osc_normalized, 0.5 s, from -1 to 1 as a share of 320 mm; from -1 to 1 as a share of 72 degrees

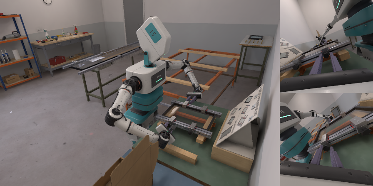R 338 -191 98, -29 90 -32, 75 1 -67, 31. L 331 173 94, 1 -100 0, -97 -1 -24, 31. Base. Camera 772 -1075 880, -53 71 -47, 81 58 -5

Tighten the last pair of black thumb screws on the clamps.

[-0.012, 0.002, 0.003, 0.008, -0.782, 0.001, 0.52, -0.001, 0.000, 0.002, -0.006, 0.780, 0.001, 0.51, 0.000, 0.000, 0.000]
